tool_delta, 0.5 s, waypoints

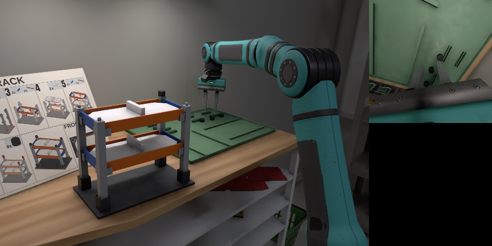R 124 370 1297, 0 100 -1, -98 0 22, 31. Camera 446, 1 33 95, 100 -4 0

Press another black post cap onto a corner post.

R456495531500499509500
